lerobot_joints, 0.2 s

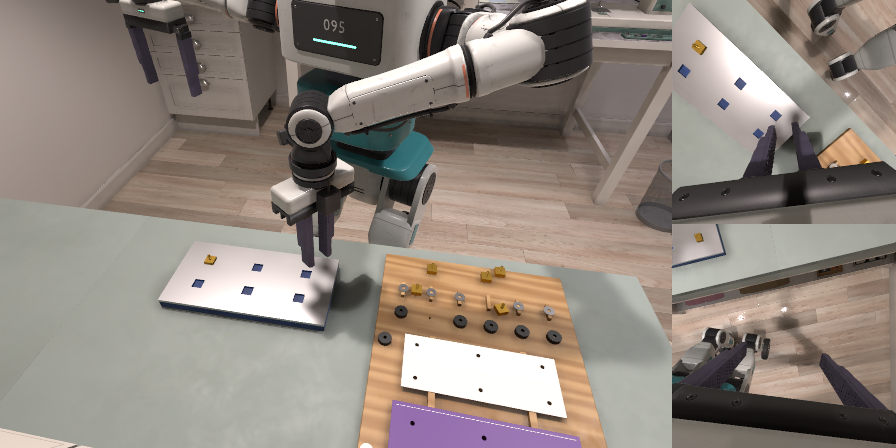R joints 118 80 -88 128 -66 110 -127, 299 -330 229, 0 0 -100, 0 -100 0, 128. L joints 111 32 -118 101 -75 70 -46, 459 147 78, 1 0 -100, -95 31 -1, 28. Torso joints 318. Base. Camera 857 422 587, -64 -38 -67, -51 86 0
{"right_j1.pos": 118.3, "right_j2.pos": 79.6, "right_j3.pos": -87.9, "right_j4.pos": 128.3, "right_j5.pos": -66.3, "right_j6.pos": 109.7, "right_j7.pos": -126.9, "right_grip.pos": 100, "left_j1.pos": 111.1, "left_j2.pos": 32.0, "left_j3.pos": -118.4, "left_j4.pos": 101.3, "left_j5.pos": -75.4, "left_j6.pos": 70.4, "left_j7.pos": -45.5, "left_grip.pos": 22, "t1.pos": 318.0, "forward.pos": 0.0, "left.pos": 0.0, "turn_left.pos": 0.0}

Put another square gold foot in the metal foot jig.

{"right_j1.pos": 118.4, "right_j2.pos": 79.5, "right_j3.pos": -87.9, "right_j4.pos": 128.3, "right_j5.pos": -66.4, "right_j6.pos": 109.7, "right_j7.pos": -126.9, "right_grip.pos": 100, "left_j1.pos": 113.6, "left_j2.pos": 41.0, "left_j3.pos": -121.1, "left_j4.pos": 107.4, "left_j5.pos": -76.7, "left_j6.pos": 71.0, "left_j7.pos": -36.1, "left_grip.pos": 22, "t1.pos": 318.1, "forward.pos": 0.0, "left.pos": 0.0, "turn_left.pos": 0.0}
